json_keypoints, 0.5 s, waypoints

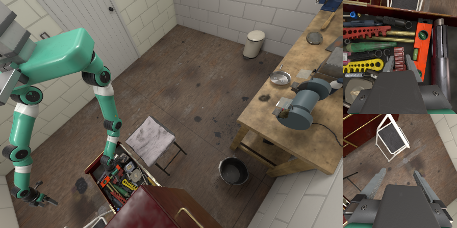R 489 -449 169, 31 -16 -94, -3 -99 16, 80. L 384 -32 61, 34 -25 -91, -59 -81 0, 33. Base. Camera 554 589 1106, -50 -12 -86, 13 97 -21
{"right": {"points": [451.4, -430.2, 281.3, 489.8, -399.9, 160.8, 487.2, -498.6, 176.7]}, "left": {"points": [342.5, -1.8, 169.7, 368.0, -53.1, 60.9, 399.1, -10.3, 60.9]}, "base": [0.0, 0.0, 0.000]}

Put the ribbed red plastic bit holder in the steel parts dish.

{"right": {"points": [451.2, -430.1, 281.1, 489.6, -399.7, 160.7, 487.0, -498.4, 176.5]}, "left": {"points": [343.1, -2.0, 166.6, 370.4, -50.8, 57.9, 397.9, -12.9, 57.9]}, "base": [-0.2, -0.1, 0.000]}
